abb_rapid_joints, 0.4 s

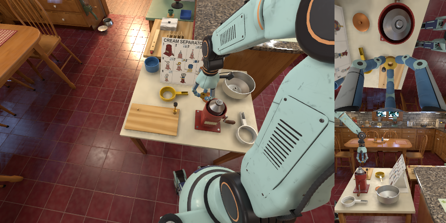R joints 2 12 119 -5 43 -139, 383 -30 266, -3 -7 -100, -78 63 -2, 26, tips 0 -20 146, 19 11 146, -18 11 145. Torso joints 283. Base. Camera 36 200 795, 47 -7 -88, -15 -99 0
MoveAbsJ [1.9,11.6,119.4,-5.4,43.4,-138.7], vmax, fine, tool0;
g_MoveTo 25.7;
Set_thumb [0.0,-20.4,146.1];
Set_index [18.5,10.8,145.9];
Set_middle [-17.7,10.5,145.1];
Set_torso [282.6];
Set_base [0.0,0.0,0.0];

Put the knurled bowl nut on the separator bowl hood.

MoveAbsJ [12.5,8.5,122.4,-4.5,43.5,-147.9], vmax, fine, tool0;
g_MoveTo 10.7;
Set_thumb [0.0,-8.2,140.7];
Set_index [5.2,1.3,138.9];
Set_middle [-4.7,2.8,138.5];
